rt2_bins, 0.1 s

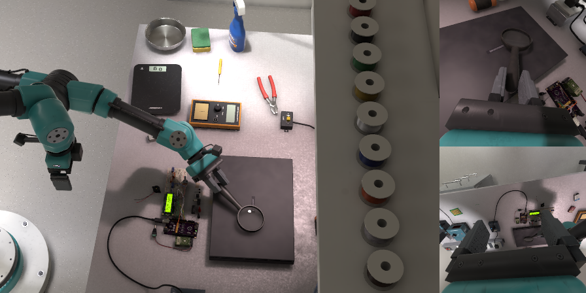R 571 -185 367, 0 0 -100, 0 100 0, 94. L 955 -46 83, 65 -58 -50, -67 -74 0, 24. Camera 948 -1023 1694, 0 57 -82, 100 3 2

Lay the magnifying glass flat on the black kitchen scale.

0 128 128 128 128 128 128 0 128 129 133 128 128 128 254
